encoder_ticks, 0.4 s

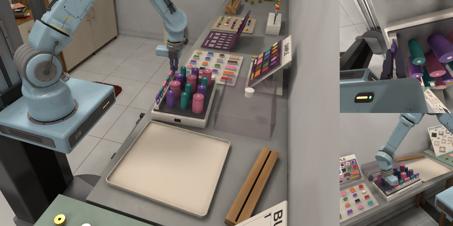R joints -61 41 -12 106 3 41 116, 372 398 95, 0 0 -100, 100 7 0, 7. Torso joints 536. Camera 692 -574 633, -26 75 -61, 94 33 0
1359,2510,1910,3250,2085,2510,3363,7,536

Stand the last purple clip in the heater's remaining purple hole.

1359,2509,1910,3250,2084,2511,3363,18,536
